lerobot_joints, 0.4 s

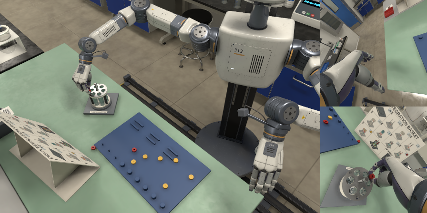R joints 61 109 -75 81 123 -47 -38, 366 -702 126, 0 0 -100, 100 -1 0, 0, tips 5 37 125, 26 57 125, 7 45 69, -10 42 62, -21 40 56. L joints 80 30 -60 100 51 -98 56, 608 112 230, 0 0 -100, -100 0 0, 96, tips 15 12 123, 21 -106 124, 4 -106 125, -13 -107 122, -28 -104 102. Torso joints 630. Base. Camera 1084 14 1008, -61 -28 -74, -37 93 -6
{"right_j1.pos": 61.2, "right_j2.pos": 108.9, "right_j3.pos": -75.4, "right_j4.pos": 81.3, "right_j5.pos": 123.0, "right_j6.pos": -47.0, "right_j7.pos": -37.6, "right_grip.pos": 0, "right_thumb_x.pos": 5.1, "right_thumb_y.pos": 37.5, "right_thumb_z.pos": 124.6, "right_index_x.pos": 26.2, "right_index_y.pos": 57.2, "right_index_z.pos": 125.2, "right_middle_x.pos": 6.5, "right_middle_y.pos": 45.1, "right_middle_z.pos": 69.5, "right_ring_x.pos": -9.9, "right_ring_y.pos": 41.8, "right_ring_z.pos": 62.2, "right_little_x.pos": -21.2, "right_little_y.pos": 40.4, "right_little_z.pos": 56.2, "left_j1.pos": 79.7, "left_j2.pos": 30.5, "left_j3.pos": -59.7, "left_j4.pos": 100.0, "left_j5.pos": 51.3, "left_j6.pos": -97.5, "left_j7.pos": 56.0, "left_grip.pos": 100, "left_thumb_x.pos": 15.1, "left_thumb_y.pos": 12.0, "left_thumb_z.pos": 123.1, "left_index_x.pos": 21.1, "left_index_y.pos": -105.7, "left_index_z.pos": 124.2, "left_middle_x.pos": 4.0, "left_middle_y.pos": -106.2, "left_middle_z.pos": 125.3, "left_ring_x.pos": -12.5, "left_ring_y.pos": -106.9, "left_ring_z.pos": 121.5, "left_little_x.pos": -28.1, "left_little_y.pos": -104.4, "left_little_z.pos": 102.2, "t1.pos": 629.8, "forward.pos": 0.0, "left.pos": 0.0, "turn_left.pos": 0.0}

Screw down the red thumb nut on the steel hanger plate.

{"right_j1.pos": 61.2, "right_j2.pos": 108.9, "right_j3.pos": -75.4, "right_j4.pos": 81.3, "right_j5.pos": 122.9, "right_j6.pos": -47.0, "right_j7.pos": -37.6, "right_grip.pos": 0, "right_thumb_x.pos": 17.6, "right_thumb_y.pos": 46.4, "right_thumb_z.pos": 121.2, "right_index_x.pos": 19.2, "right_index_y.pos": 49.0, "right_index_z.pos": 121.6, "right_middle_x.pos": 6.5, "right_middle_y.pos": 45.0, "right_middle_z.pos": 68.6, "right_ring_x.pos": -9.9, "right_ring_y.pos": 41.8, "right_ring_z.pos": 61.9, "right_little_x.pos": -21.6, "right_little_y.pos": 40.5, "right_little_z.pos": 56.1, "left_j1.pos": 79.7, "left_j2.pos": 30.5, "left_j3.pos": -59.7, "left_j4.pos": 100.1, "left_j5.pos": 51.3, "left_j6.pos": -97.6, "left_j7.pos": 56.0, "left_grip.pos": 100, "left_thumb_x.pos": 15.1, "left_thumb_y.pos": 12.0, "left_thumb_z.pos": 123.1, "left_index_x.pos": 21.1, "left_index_y.pos": -105.7, "left_index_z.pos": 124.2, "left_middle_x.pos": 4.0, "left_middle_y.pos": -106.2, "left_middle_z.pos": 125.3, "left_ring_x.pos": -12.5, "left_ring_y.pos": -106.9, "left_ring_z.pos": 121.5, "left_little_x.pos": -28.1, "left_little_y.pos": -104.4, "left_little_z.pos": 102.2, "t1.pos": 629.8, "forward.pos": 0.0, "left.pos": 0.0, "turn_left.pos": 0.0}
